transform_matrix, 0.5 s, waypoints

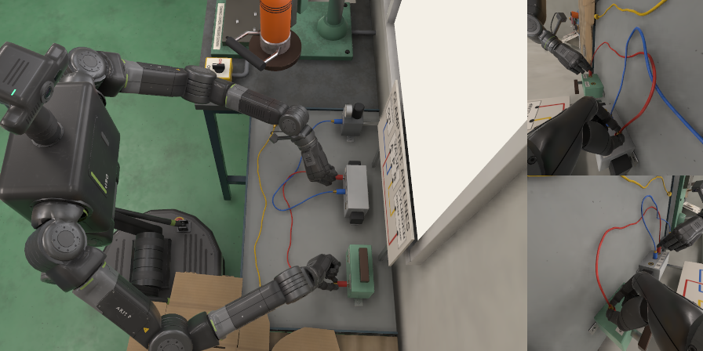R 629 -250 46, 67 -27 -69, 3 94 -34, 0, tips 15 36 124, 16 57 126, 6 43 74, -10 40 66, -22 39 59. L 653 68 45, 69 -2 -72, 12 99 8, 0, tips 16 -35 125, 17 -53 126, 6 -43 72, -10 -40 64, -21 -40 58. Base. Camera 444 -536 1326, 0 44 -90, 100 -4 -1
right matrix: -0.740 0.031 0.672 0.629 -0.209 0.939 -0.274 -0.250 -0.640 -0.343 -0.688 0.046; gripper: 0.000; thumb: 0.015 0.036 0.124; index: 0.016 0.057 0.126; middle: 0.006 0.043 0.074; ring: -0.010 0.040 0.066; little: -0.022 0.039 0.059
left matrix: -0.713 0.122 0.690 0.653 0.147 0.989 -0.023 0.068 -0.685 0.085 -0.723 0.045; gripper: 0.000; thumb: 0.016 -0.035 0.125; index: 0.017 -0.053 0.126; middle: 0.006 -0.043 0.072; ring: -0.010 -0.040 0.064; little: -0.021 -0.040 0.058
base: 0.000 0.000 0.000

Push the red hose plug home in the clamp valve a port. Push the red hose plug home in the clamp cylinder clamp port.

right matrix: -0.737 0.042 0.675 0.646 -0.205 0.937 -0.282 -0.253 -0.645 -0.346 -0.682 0.052; thumb: 0.015 0.042 0.122; index: 0.017 0.049 0.123; middle: 0.006 0.043 0.071; ring: -0.010 0.040 0.062; little: -0.021 0.039 0.056
left matrix: -0.708 0.119 0.696 0.672 0.145 0.989 -0.022 0.071 -0.691 0.085 -0.718 0.050; gripper: 0.001; thumb: 0.018 -0.059 0.115; index: 0.021 -0.029 0.115; middle: 0.006 -0.043 0.067; ring: -0.010 -0.040 0.059; little: -0.021 -0.039 0.054
base: -0.001 0.000 0.000
